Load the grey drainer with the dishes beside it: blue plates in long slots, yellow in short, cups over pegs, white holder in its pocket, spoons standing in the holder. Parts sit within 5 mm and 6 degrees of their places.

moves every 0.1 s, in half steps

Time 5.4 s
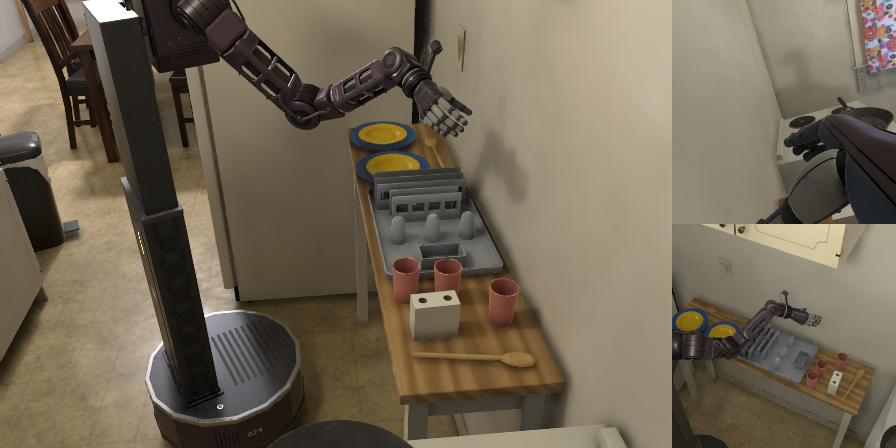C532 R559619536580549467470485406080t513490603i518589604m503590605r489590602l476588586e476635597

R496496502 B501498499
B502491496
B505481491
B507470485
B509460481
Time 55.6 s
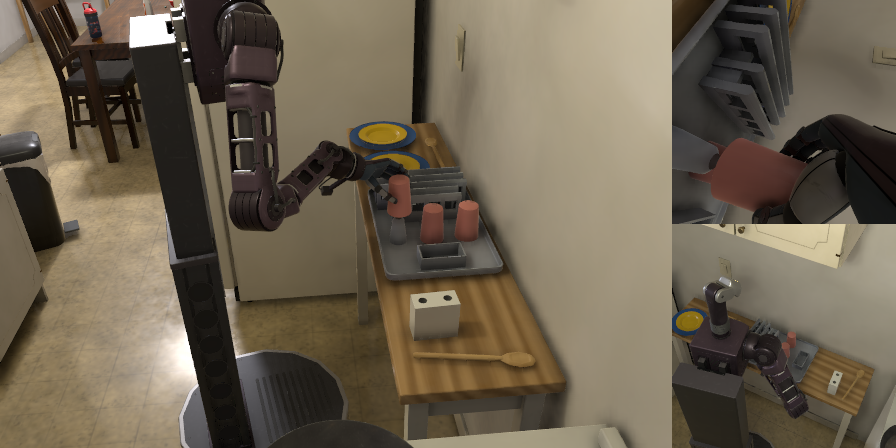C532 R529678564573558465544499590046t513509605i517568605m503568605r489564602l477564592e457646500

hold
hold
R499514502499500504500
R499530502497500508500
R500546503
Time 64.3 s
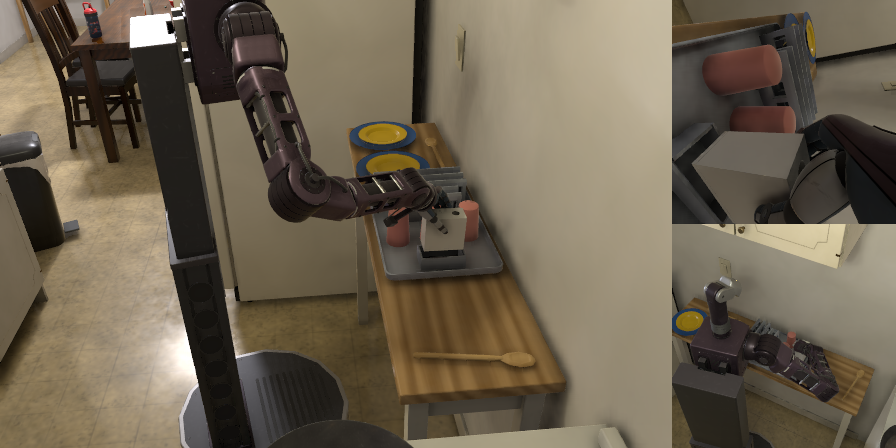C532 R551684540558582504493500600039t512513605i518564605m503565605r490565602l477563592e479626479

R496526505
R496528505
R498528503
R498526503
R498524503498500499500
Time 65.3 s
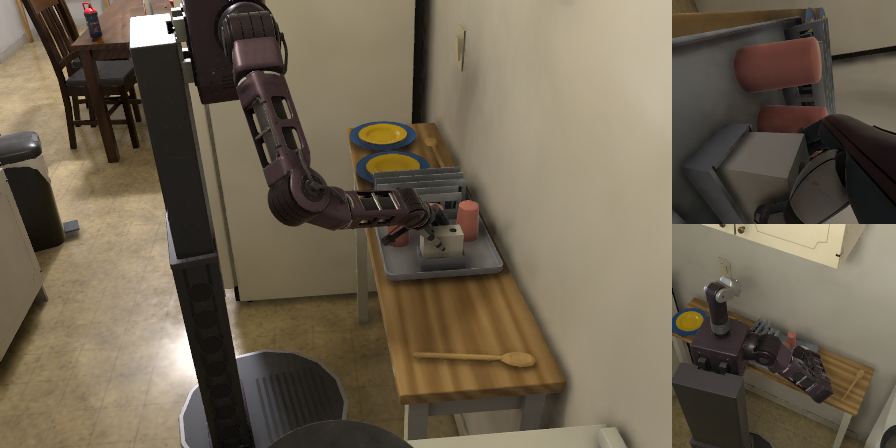C532 R551696541559581503493502600040t513512605i518565605m504565605r489565602l477563592e478631484

Rt500497500i500503500m500503500r501503500l500503500
Rt500495500i500505500m500505500r500506500l500505500
Rt500493500i500508500m500507500r500507500l500510500
Rt500495500i500506500l500509500
Rt500498500i500503500r500503500
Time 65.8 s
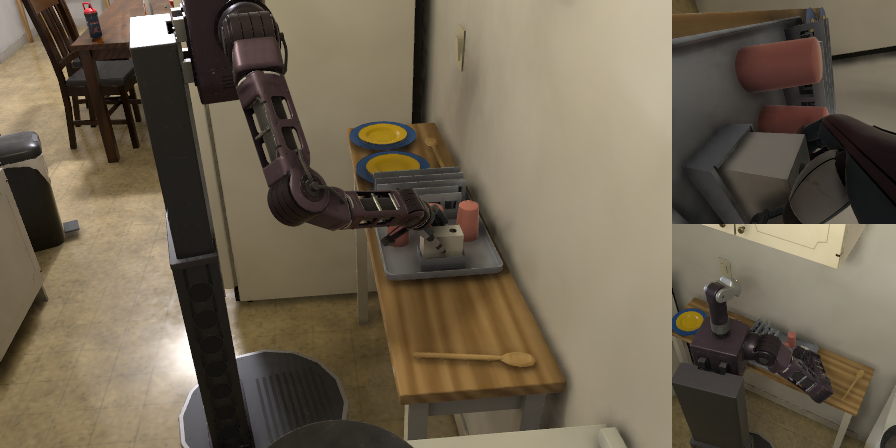C532 R551696541559581502493502600055t513505605i518573605m504572605r490572602l477574592e478631484

hold
hold
R493478502
R486456502t500503500i500494500m500494500r500494500l500495500
R479436501503502500500t500509499i500488500m500488500r500488500l500489500
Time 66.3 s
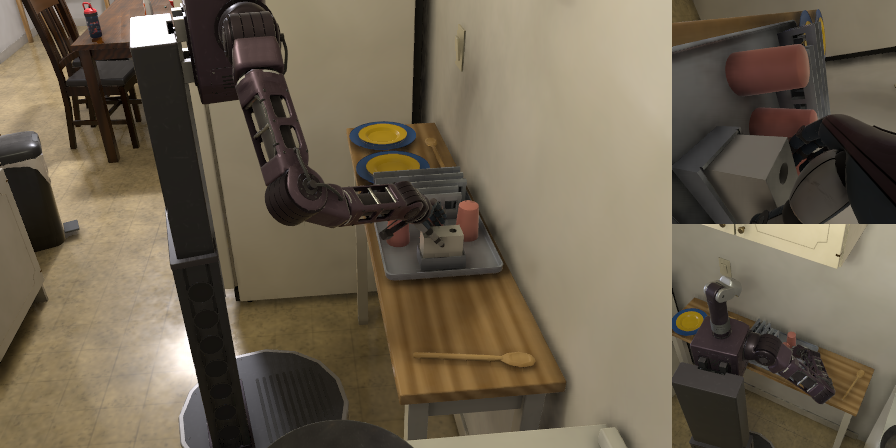C532 R550692541559581502493502600054t513505605i518572605m504572605r490572602l477573592e477629482

R476434499506506499500i500488500m500488500r500488500l500489500
R478442496514516498500t500510500i500488500m500488500r500488500l500490500
R482456491522526497500t500511500i500495500m500495500r500495500l500496500
R485464491531538496500t500510500i500495500m500495500r500495500l500496500
R486466489535544494500t500502499i500497499l500496500
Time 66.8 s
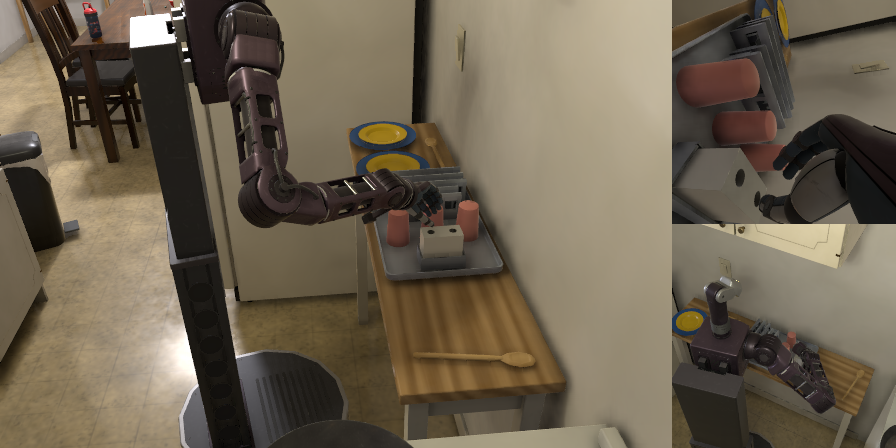C532 R544678538561579504514484598022t513522604i518556605m504556605r490557602l477560592e467627477

R485468486539546492500t500503500i500497500
R487468485539548492500t500503499m500499499
R487468485539548492500t501510498i500496499m500498499
R487468485538548494500t500501500i500499500m500499500e409542571
R488470486535544494500t500504499i500497499m500498500
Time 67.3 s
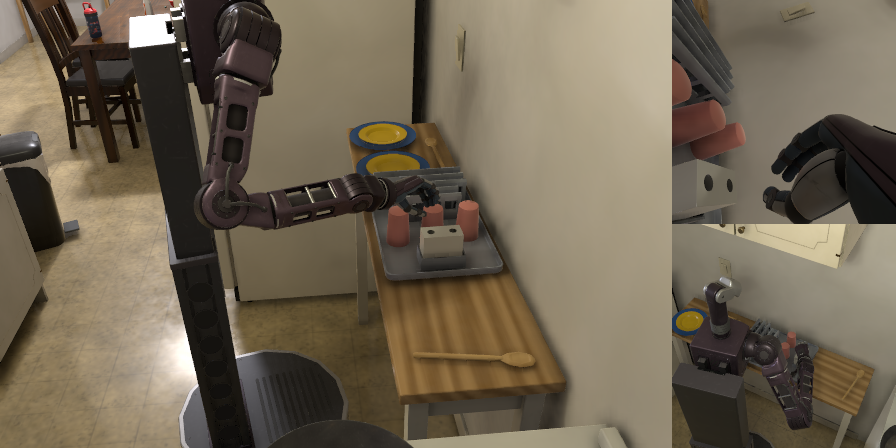C532 R541670534567575504545456577013t513527603i518552605m504554605r490555602l477557592e443637489

R490474487531538496500t499497502i500502501m500501501
R493480492522528494500m500501500
R495488496515520497500t500497501
R498494499t500499500i500501500
R500498500503504500500
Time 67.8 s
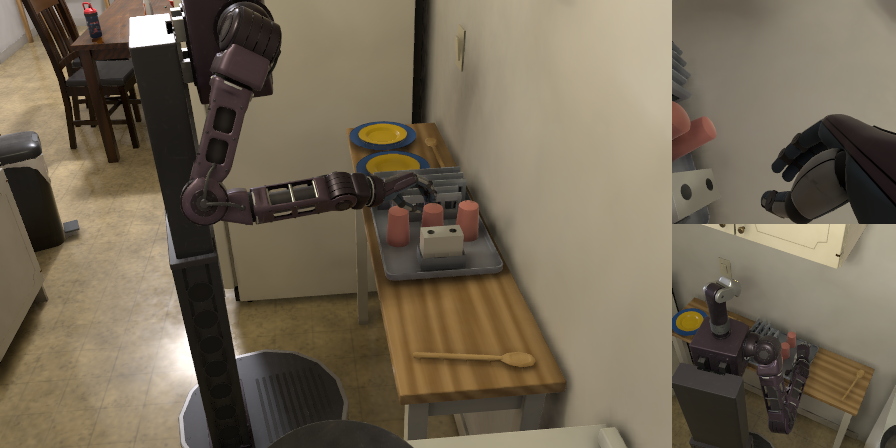C532 R539666532569572502559442556017t513524605i518554606m504554605r490555602l477557592e432642502

hold
R500500503
hold
hold
hold
B500502500
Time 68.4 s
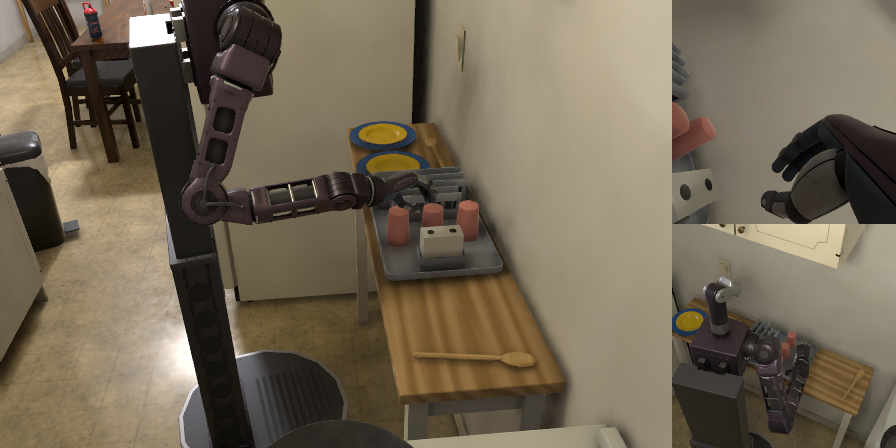C532 R539666532569572502559441555018t513524605i518554605m504555605r490555602l477557592e432642503

B501508501
B501516503
B502526505
B502535506
B503543507
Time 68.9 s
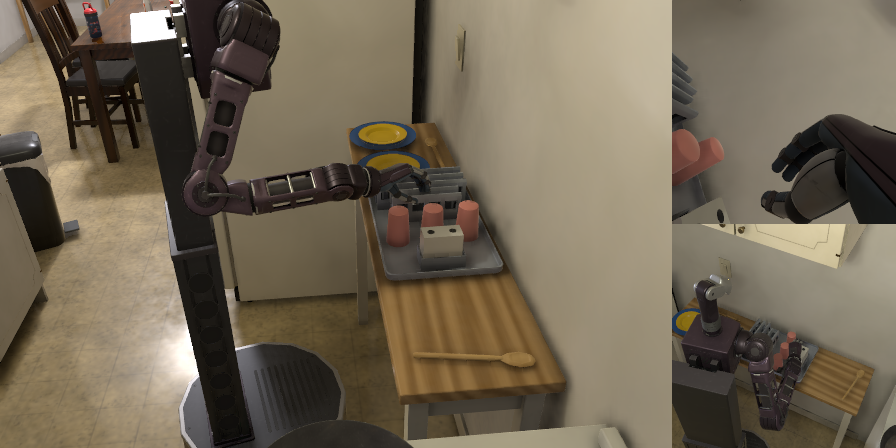C532 R538666545569572503558441556018t513524605i518554605m504555605r490555602l477557592e430642513

B504549508
B504556509
B504562510
R502500504 B504567511
B505571512
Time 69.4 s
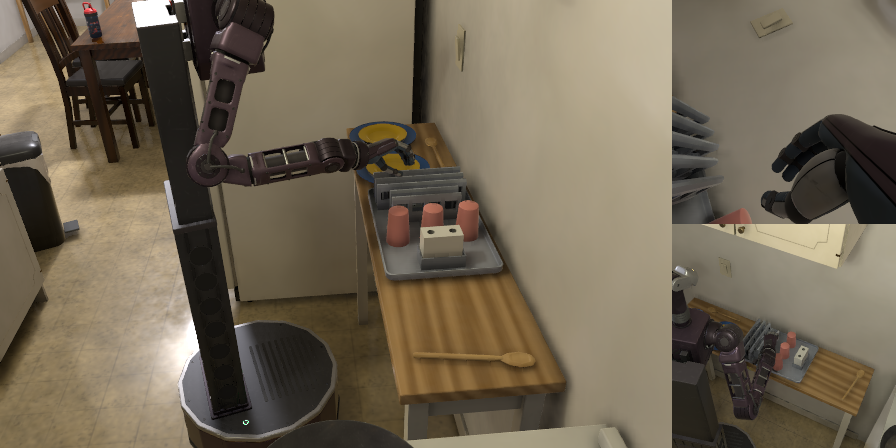C532 R532666578569572505556441558018t513524605i518554605m504555605r490555602l477557592e426642541

B505573512
B505575512
B505575512
B505574513
B505573513
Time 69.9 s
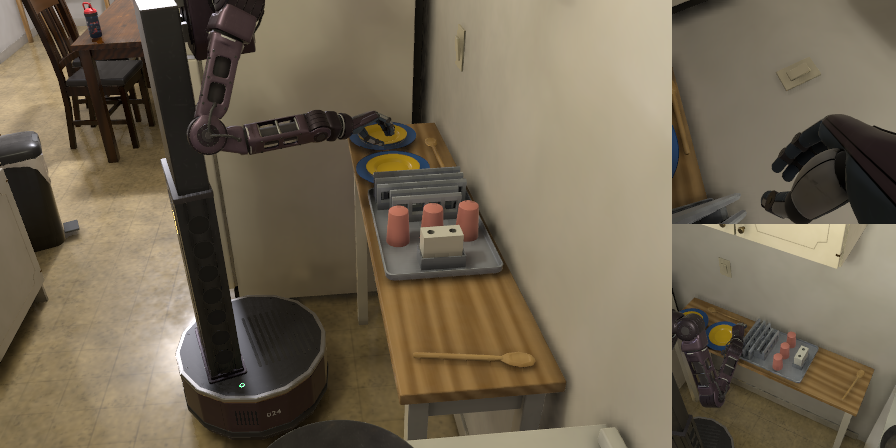C532 R523666620569572508554441561018t513524605i518554605m504555605r490555602l477557592e419642578

B505569512
B505565510
B504560510
B504554509
B503547508
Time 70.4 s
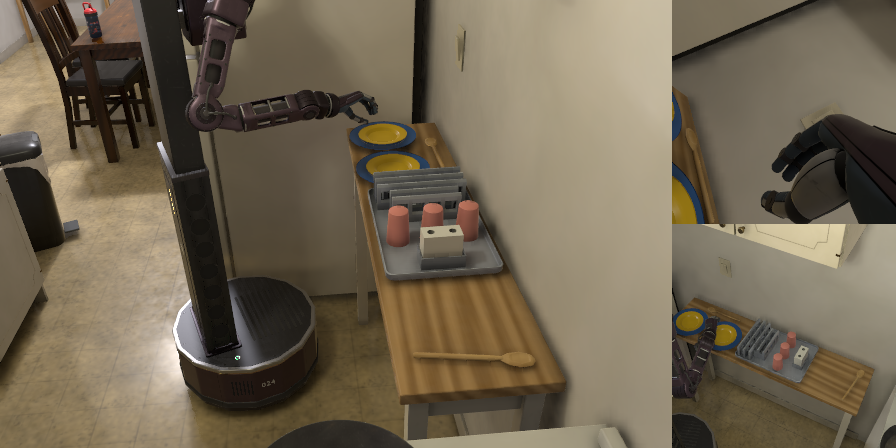C532 R514666654569572511552442563018t513524605i518554605m504555605r490555602l477557592e412642609

B503540506
B502531505
B502522504
B501514503
hold
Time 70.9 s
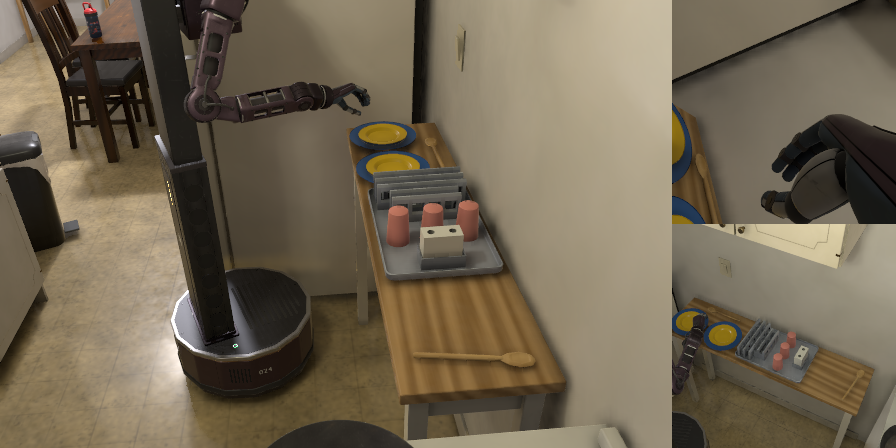C532 R511666668569572512551442563018t513524605i518554605m504555605r490555602l477557592e408642623

hold
hold
hold
hold
hold
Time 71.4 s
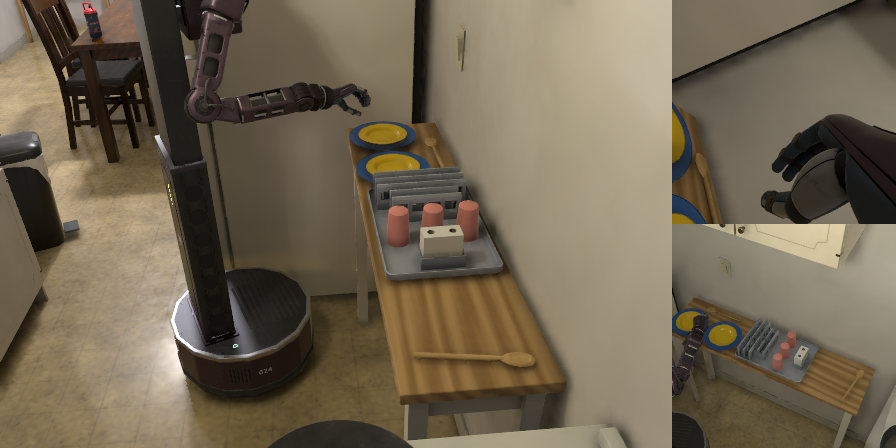C532 R511666667568572512551441563018t513524605i518554605m504555605r490555602l477557592e408642623

hold
hold
R498516496504506501500
R496532492510514500500
R494556485518522499500
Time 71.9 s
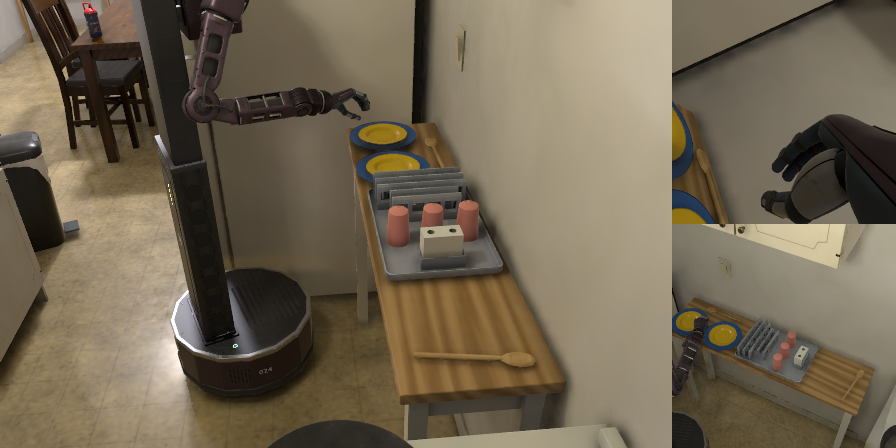C532 R510670666569571511554439557018t513524605i518555605m504555605r490555602l477557592e407642624

R493572479526530500500
R489592471531538499500e509500495
R487600467533542500500e515508507
R489598469533540500500e521516519
R491584473528536499500
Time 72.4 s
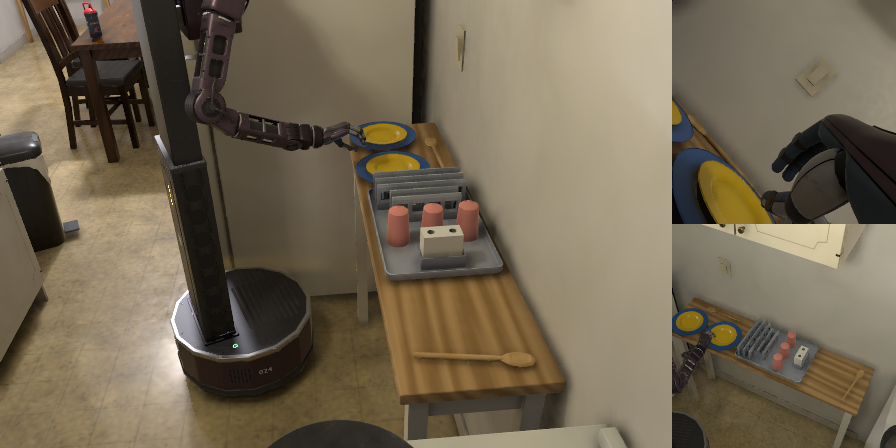C532 R508693658572569508567428519018t513524605i518555605m504555605r490555602l477557592e410643625

R494560482520526500500
R496540489513518500500
R498522496507510501500
R498510499
R500504500
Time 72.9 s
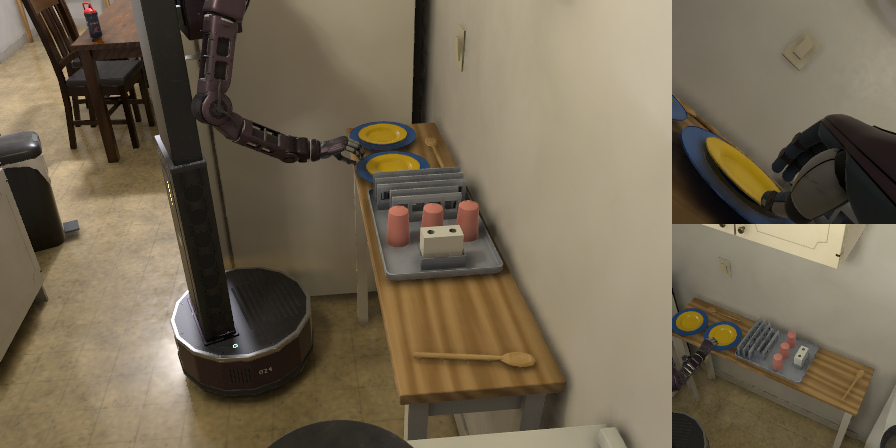C532 R507700656573568505568427505018t513524605i518555605m504555605r490555602l477557592e413646629

hold
hold
hold
R514508505
R525516507
R534518509500502500500
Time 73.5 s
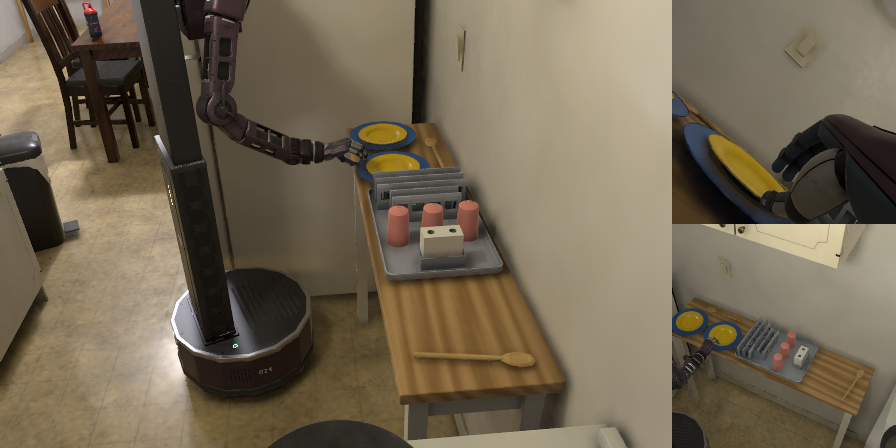C532 R510702656573568505568427505018t513524605i518555605m504555605r490555602l477557592e416647630

R533518506
R529516505
R528514504
R526510502
R526510502
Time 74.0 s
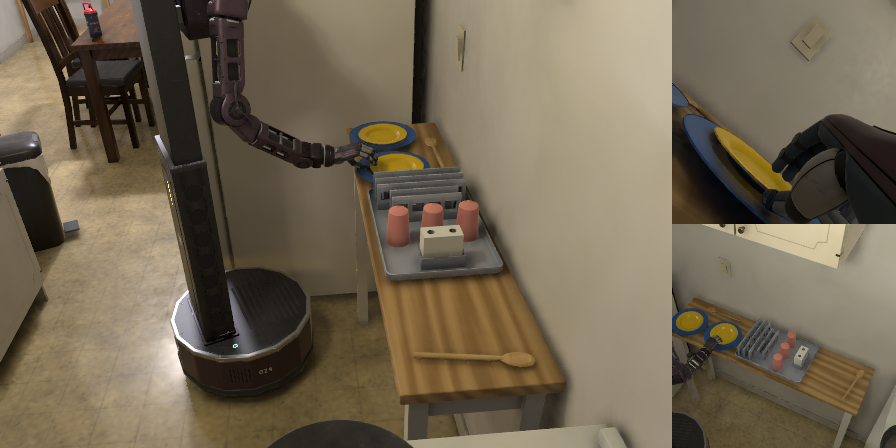C532 R517706657573568505568427504017t513525604i518555605m504555605r490555602l477557592e424649632

R525510504t500498500
R525508504
R522506504
R523504503t500496501
R520502503
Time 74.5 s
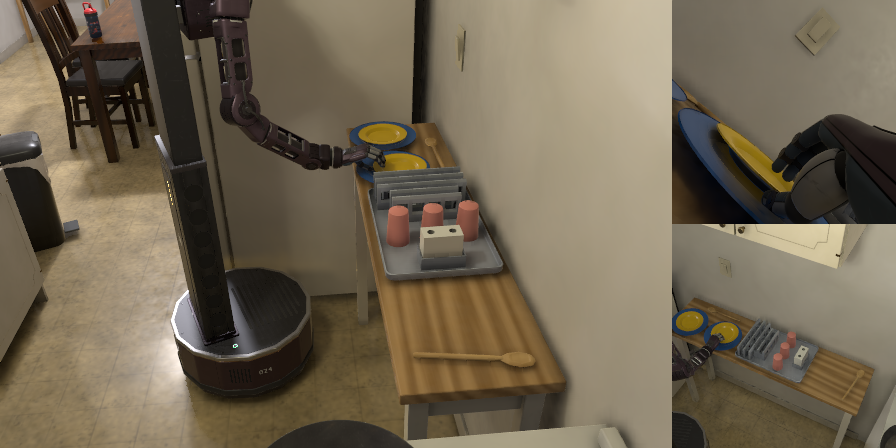C532 R523707657573568505568427504017t513524604i518555605m504555605r490555602l477557592e430650634

R519500502t500503500i500495500m500496500r500495500l500494500
R513500503t500499500
R508500503t500499500i500494500m500495500r500495500l500494500
Ri500494500m500495500r500495500l500494499
Ri500494500m500495500r500495500l500494500
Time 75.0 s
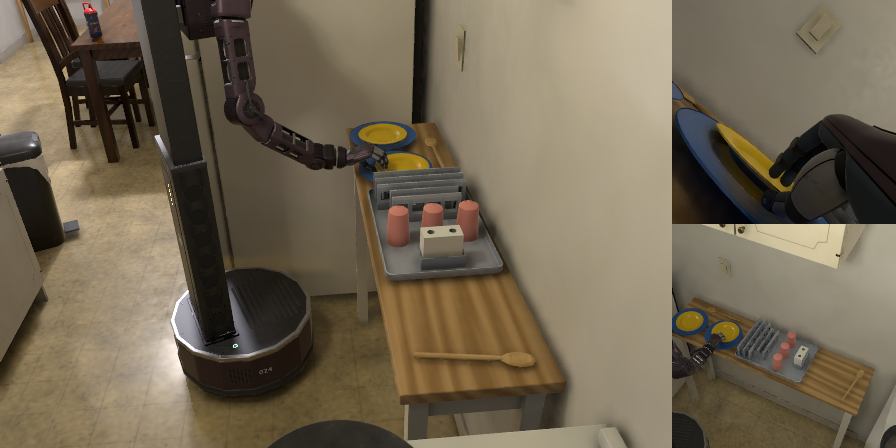C532 R525707657573568505568427504010t513525604i518547606m504548605r490548602l476548592e433650635

Ri500494499m500495500r500495500l500495500
Rm500495500r500495500
Rt500502500m500500499r500494500l501496500
Rt501514496i499493497m500498498
Rt503525490i499487494m500496497
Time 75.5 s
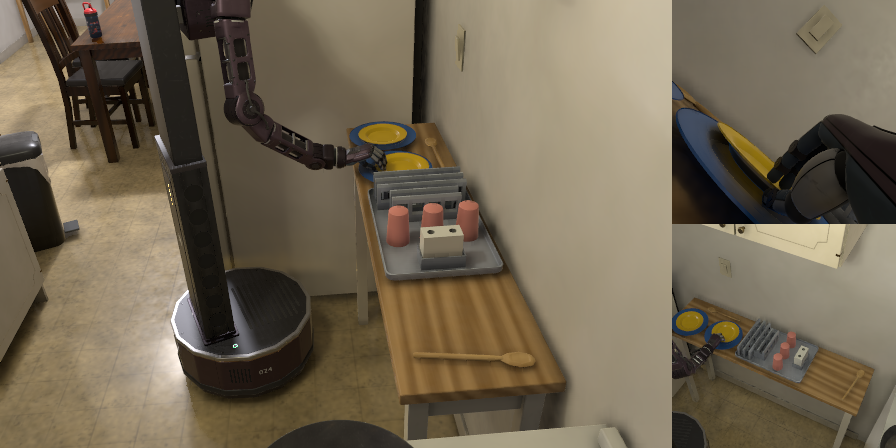C532 R525707658573568505568427504003t513527604i517543605m504544604r489542603l477542592e433650635

Rt504530486i498484492m500494497r501494497
Rt503527487r501492496
R502502501t503527487i501482491m501494497r502492496l500499500
hold
R500504500500500503500i498482491
Rr501493496
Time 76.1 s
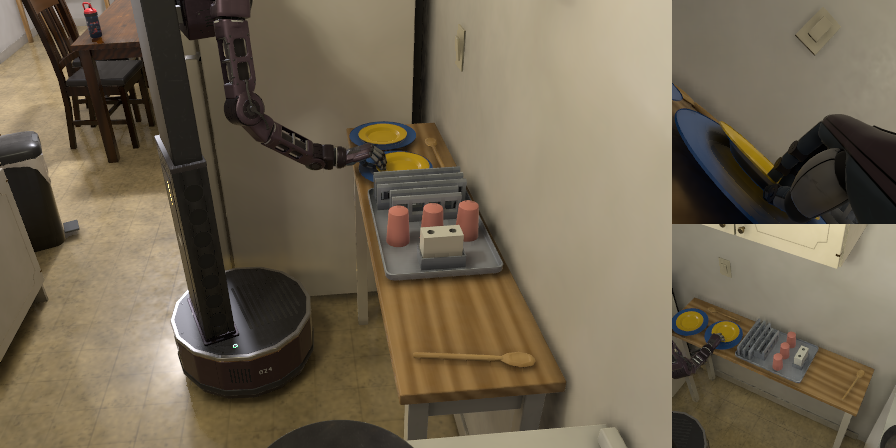C532 R525707657574567505567426505001t514529603i517542605m504543604r490542603l477541592e433650635

hold
hold
R502492501502500494500
R499478502501500486500
R499462502503502477500e493500499
R499448502505504474500e487500500
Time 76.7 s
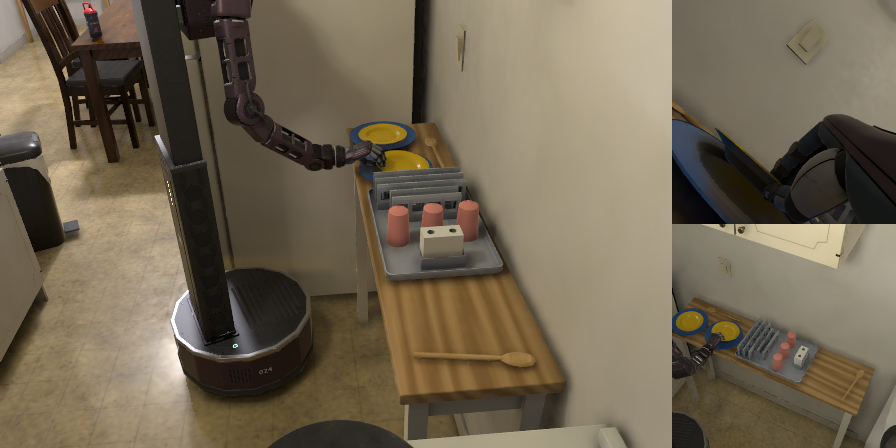C532 R525703657579561505560420504000t514530603i517542605m504542603r490541602l477541592e432650634

R499428502514506473500e478498496
R498412499517508475500t501525488r501495498e470496489
R500404487523512480500e463494486
R504402472525514487500t500522489i498480489m500494497e461494485
R508402451529516495500e457492484
